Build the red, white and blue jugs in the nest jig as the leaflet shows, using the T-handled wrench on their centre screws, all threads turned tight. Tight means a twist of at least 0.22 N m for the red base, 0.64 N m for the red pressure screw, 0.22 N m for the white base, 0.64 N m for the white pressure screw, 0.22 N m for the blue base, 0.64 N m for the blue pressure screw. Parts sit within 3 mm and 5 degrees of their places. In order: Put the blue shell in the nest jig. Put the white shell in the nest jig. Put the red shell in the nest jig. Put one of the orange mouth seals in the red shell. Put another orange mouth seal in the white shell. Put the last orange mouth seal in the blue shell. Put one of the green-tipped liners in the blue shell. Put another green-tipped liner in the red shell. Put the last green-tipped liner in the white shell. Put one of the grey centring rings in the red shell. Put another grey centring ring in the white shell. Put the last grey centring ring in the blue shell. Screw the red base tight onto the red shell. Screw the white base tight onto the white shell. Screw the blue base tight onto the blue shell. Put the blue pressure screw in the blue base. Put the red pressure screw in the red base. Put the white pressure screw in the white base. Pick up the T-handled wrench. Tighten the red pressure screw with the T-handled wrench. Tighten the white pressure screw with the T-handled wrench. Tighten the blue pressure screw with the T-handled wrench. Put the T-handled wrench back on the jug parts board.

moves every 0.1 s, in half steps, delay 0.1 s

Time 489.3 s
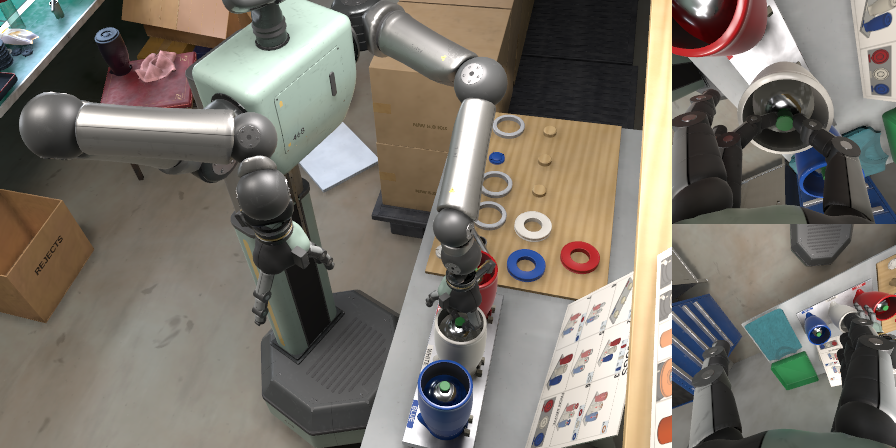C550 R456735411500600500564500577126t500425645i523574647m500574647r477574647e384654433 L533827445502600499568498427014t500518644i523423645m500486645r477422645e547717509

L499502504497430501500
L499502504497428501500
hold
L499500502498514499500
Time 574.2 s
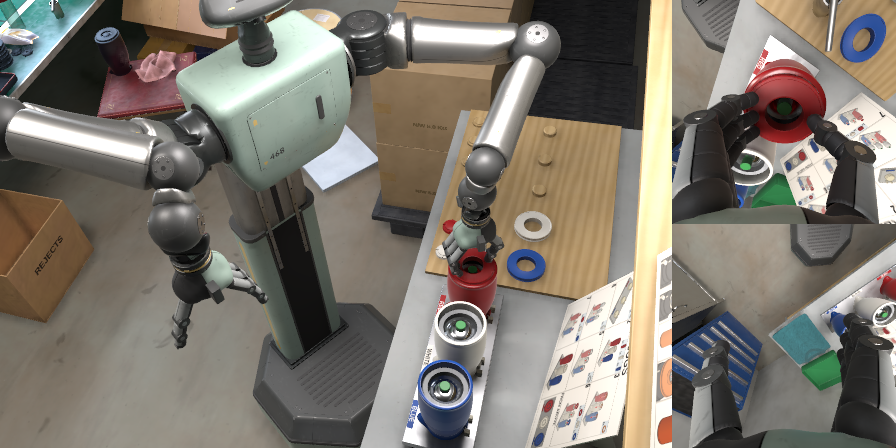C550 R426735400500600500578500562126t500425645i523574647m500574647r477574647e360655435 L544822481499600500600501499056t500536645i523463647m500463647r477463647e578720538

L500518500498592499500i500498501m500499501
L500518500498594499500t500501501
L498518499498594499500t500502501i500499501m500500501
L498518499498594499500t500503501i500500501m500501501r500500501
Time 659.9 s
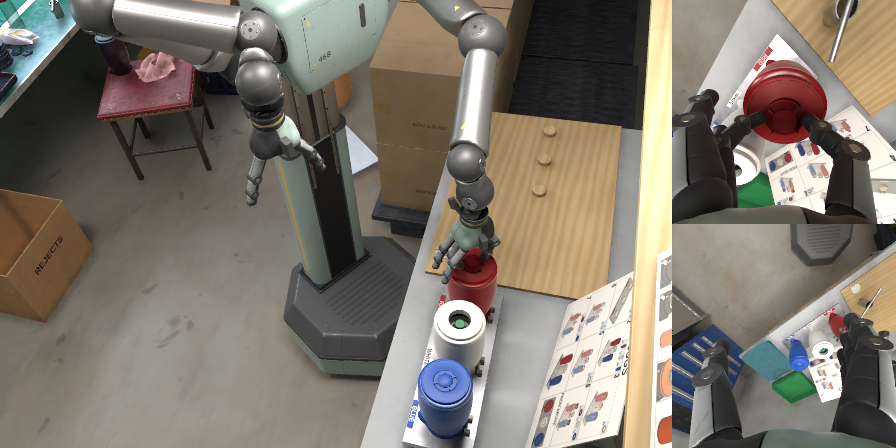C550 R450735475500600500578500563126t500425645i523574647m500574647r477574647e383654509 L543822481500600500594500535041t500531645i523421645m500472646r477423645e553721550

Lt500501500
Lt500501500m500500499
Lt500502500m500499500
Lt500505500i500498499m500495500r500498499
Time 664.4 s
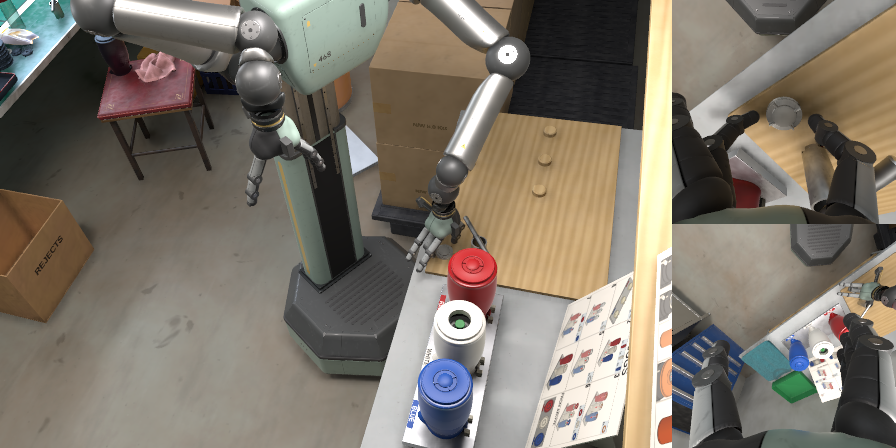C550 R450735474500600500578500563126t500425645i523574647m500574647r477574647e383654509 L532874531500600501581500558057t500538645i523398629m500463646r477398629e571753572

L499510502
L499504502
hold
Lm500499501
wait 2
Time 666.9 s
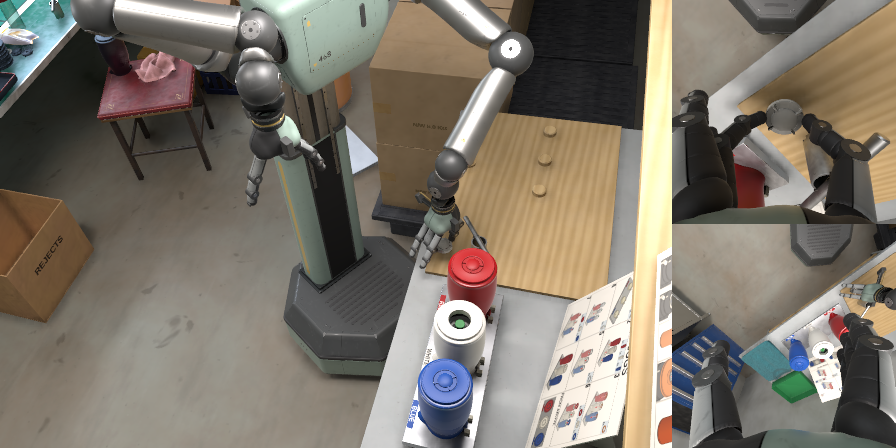C550 R450735475500600500578500563126t500425645i523574647m500574647r477574647e383654509 L531861528500600500582500557040t500530645i523414641m500472646r477413641e574744570

L497384463500506500500e508430482
L500384460500506500500e499428477
L504388453500508500500
L511394447502508501500
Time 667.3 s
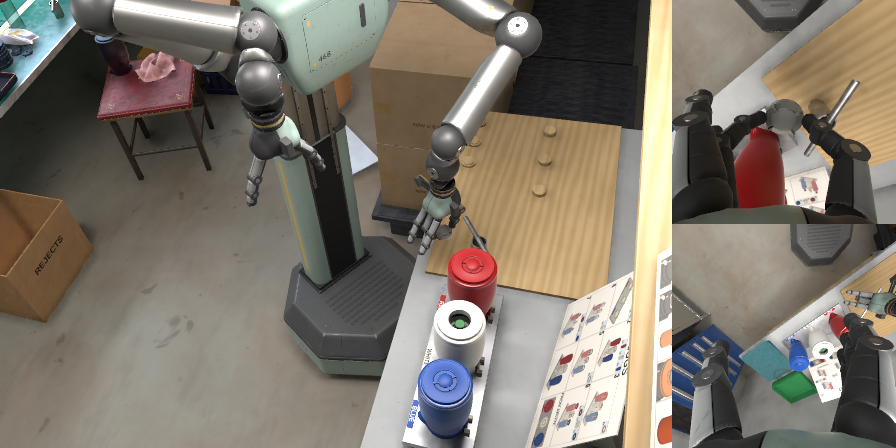C550 R450735474500600500578500563126t500425645i523574647m500574647r477574647e383654509 L530836519500600499584500554040t500530645i523416643m500472646r477417644e575728566

L518402437502510501500
L522416431501512498500e470426468
L523440436501510498500e464438468
L522460444500508500500e468464475
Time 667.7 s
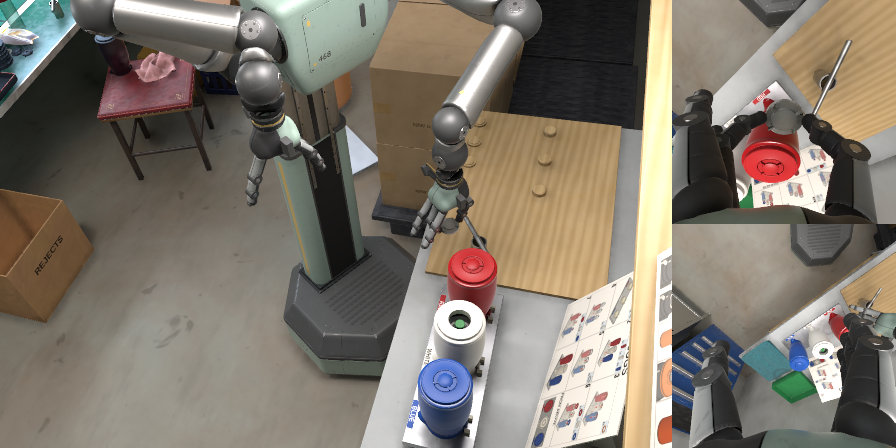C550 R450735475500600500578500563126t500425645i523574647m500574647r477574647e383654509 L534817505500600500588500547040t500530645i523416643m500472646r477417644e570714560

L515480461500506500500
L512490476498504499500
L507496492
hold
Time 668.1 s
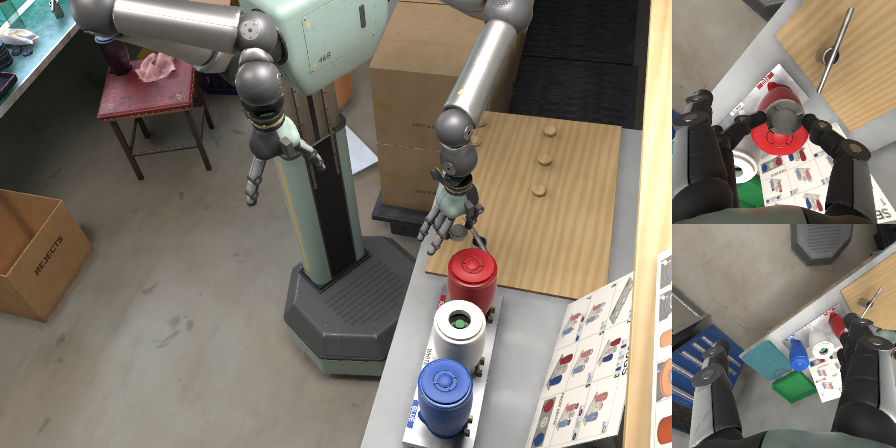C550 R450735474500600500578500563126t500425645i523574647m500574647r477574647e383655509 L537813497500600500590500543040t500530645i523416643m500472646r477417644e567712558

hold
hold
B501499500
B505493500
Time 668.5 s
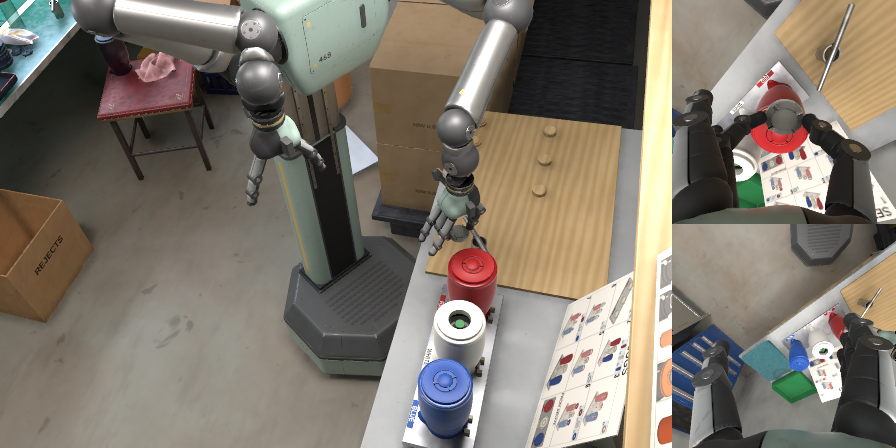C550 R450735475500600500578500563126t500425645i523574647m500574647r477574647e383655509 L537813496500600500590500543040t500530645i523416643m500472646r477417644e567712558

B513481499
B522468498
B527459498
B530455498
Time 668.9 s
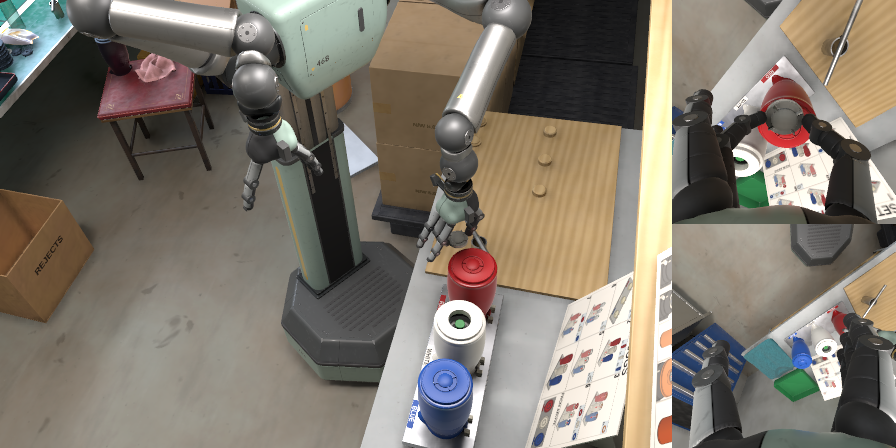C550 R447734465500600500578501562126t500425645i523574647m500574647r477574647e379655495 L534812486500600499590501543040t500530645i523416643m500472646r477417644e562712543

B529457498
B524465498
B516476499
B507490500
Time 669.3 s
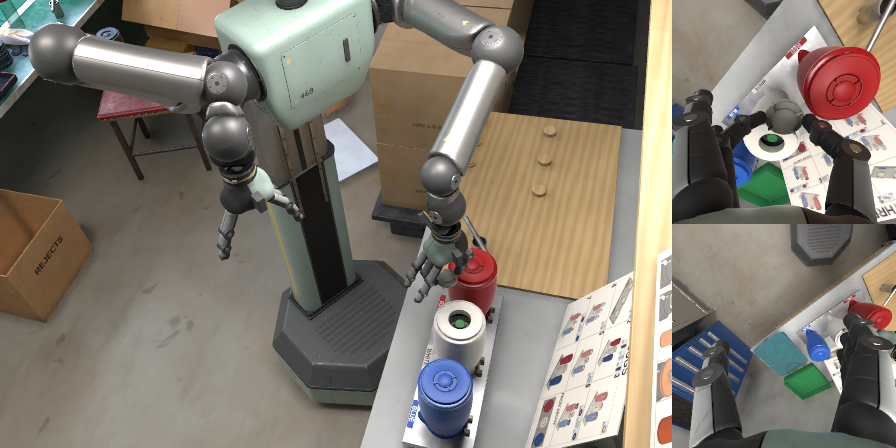C550 R438736441500600501579499562126t500425645i523574647m500574647r477574647e372655478 L526814463500600501591499543040t500530645i523416643m500472646r477417644e557712525

hold
hold
hold
hold
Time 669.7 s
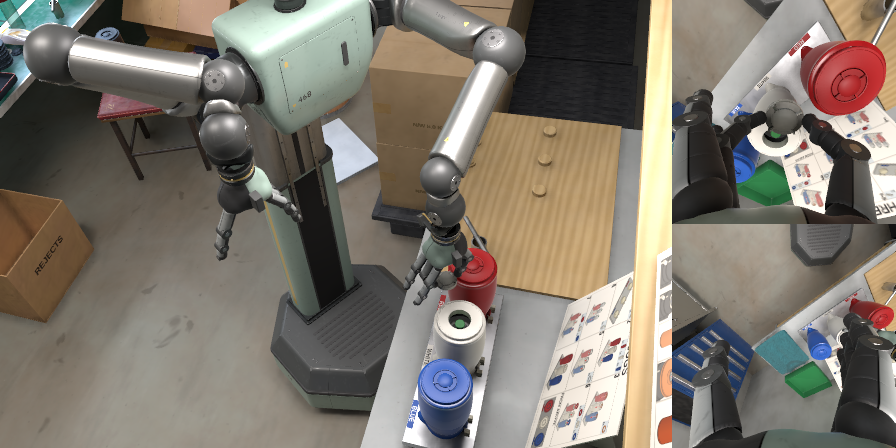C550 R440734444500600500578501562126t500425645i523574647m500574647r477574647e372654478 L527812465500600499590500543040t500530645i523416643m500472646r477417644e557712525

hold
hold
hold
hold
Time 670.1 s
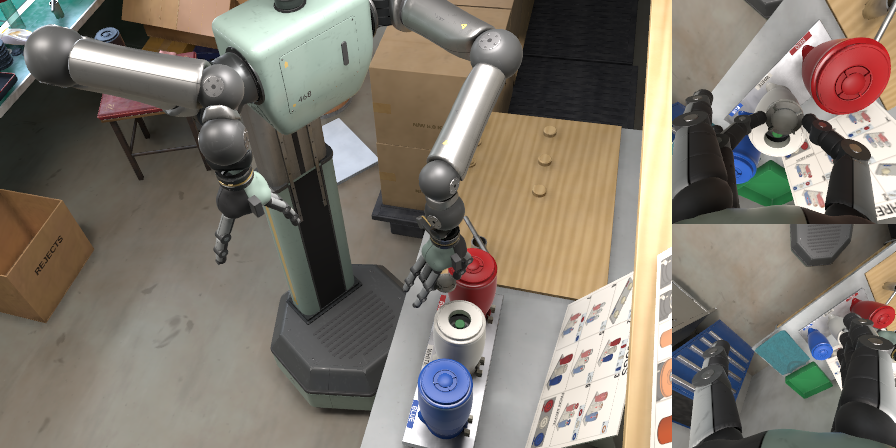C550 R438736441500600501579499562126t500425645i523574647m500574647r477574647e372655477 L526813462500600500590500543040t500530645i523416643m500472646r477417644e556712524

hold
L505498491500502500500
L510500470500504500500
L518506445500506500500
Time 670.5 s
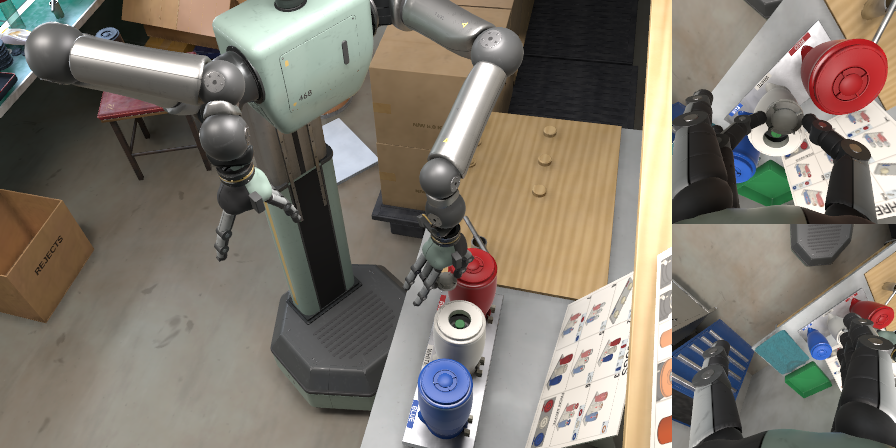C550 R439735443500600500578500562126t500425645i523574647m500574647r477574647e372655478 L527813462500600500591500542040t500530645i523416643m500472646r477417644e554712523

L524514430500508500500
L523520436500506500500
L518522451498504499500
L513520473
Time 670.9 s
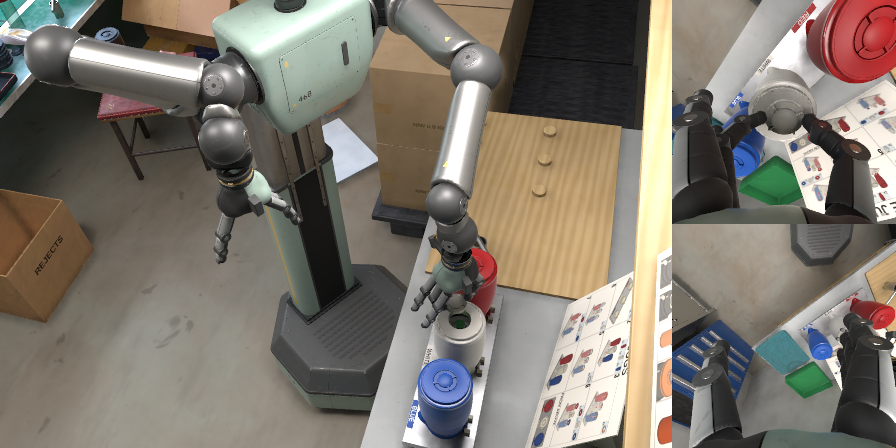C550 R439735442500600500579500562126t500425645i523574647m500574647r477574647e372655478 L531817448500600501593500538040t500530645i523416643m500472646r477417644e541718515

L508514488498502499500
L503506499
hold
hold
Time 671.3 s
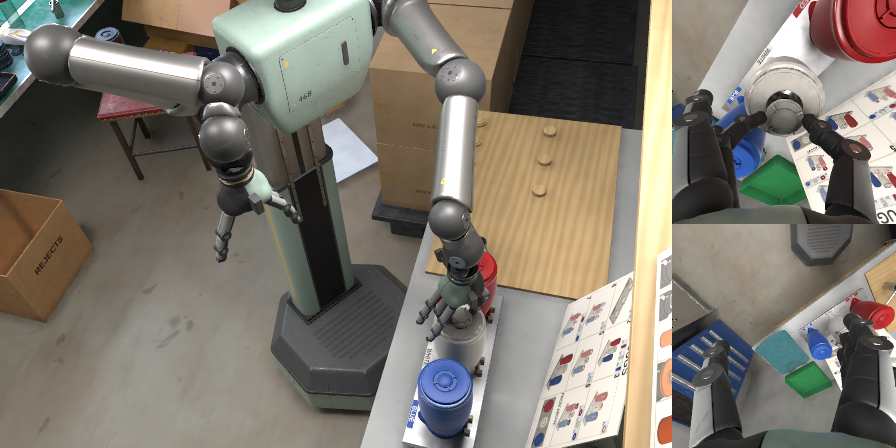C550 R439735442500600500579500562126t500425645i523574647m500574647r477574647e372655478 L532819444500600500593500536040t500530645i523416643m500472646r477417644e538720514

hold
hold
L501498504
hold
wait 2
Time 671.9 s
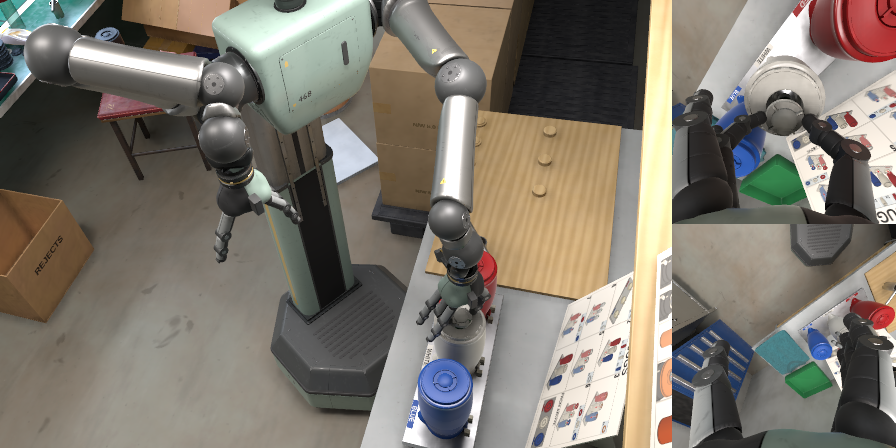C550 R439735442500600500579500562126t500425645i523574647m500574647r477574647e372655478 L532819444500600500593500537040t500530645i523416643m500472646r477417644e538720514

L500500506
L497504510
L496506511
L498506512
L499506508
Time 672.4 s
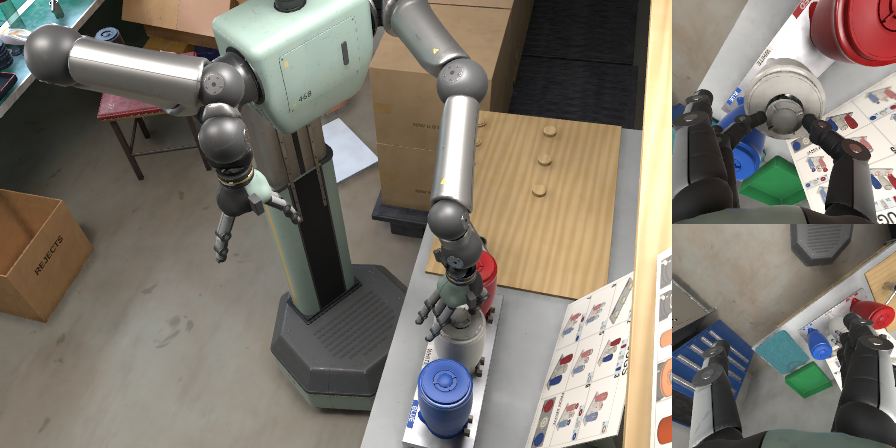C550 R439735442500600500579500562126t500425645i523574647m500574647r477574647e372655478 L532821445500600500593500537040t500530645i523416643m500472646r477417644e539720515

L500508506
L499508504
L499506504
L499498504
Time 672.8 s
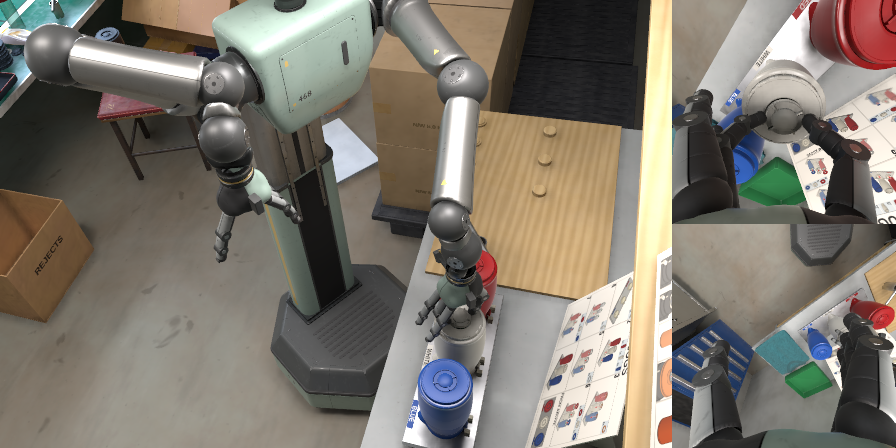C550 R439735442500600500579500562126t500425645i523574647m500574647r477574647e372655478 L532822446500600500593500537040t500530645i523416643m500472646r477417644e539721515

hold
hold
hold
hold
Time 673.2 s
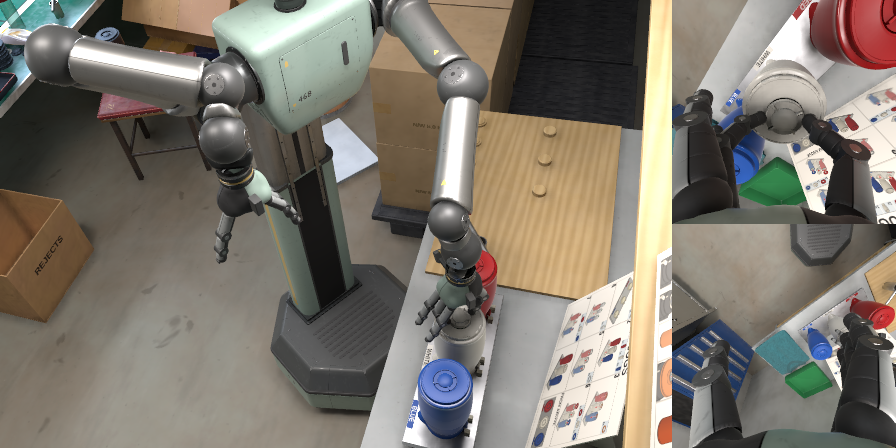C550 R439735442500600500579500562126t500425645i523574647m500574647r477574647e372655478 L532822446500600500593500537040t500530645i523416643m500472646r477417644e539721515

hold
Lt500495499i500501500m500507499r500496498
L499496504t500499500i500501500m500501500r500499500
Lt500501500i500499500m500499500
Li500499500r500501501
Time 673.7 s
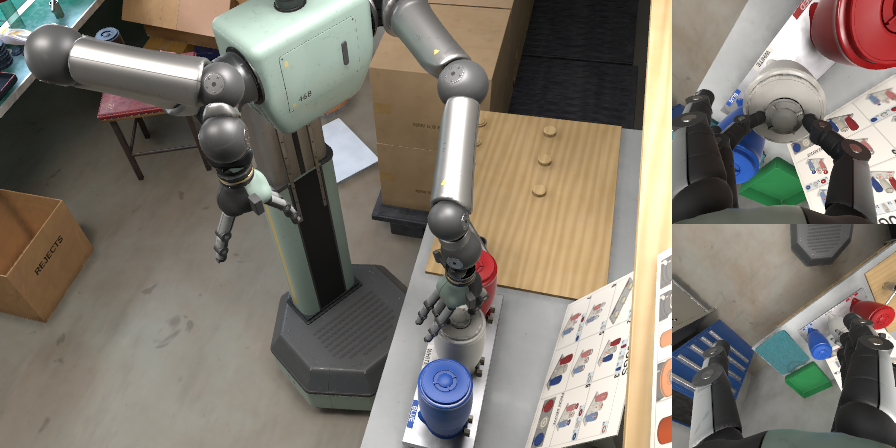C550 R439735442500600500579500562126t500425645i523574647m500574647r477574647e372655478 L532822446500600500593500537043t500531645i523415643m500470646r477418644e539721515

L501498504t500501500m500500499
Lt500501500m500499500
Lt500505500i500496497m500495500r500495497
Lt500507500i500491494m500493500r500490494
Lt500506500i500489493m500494500r500486490
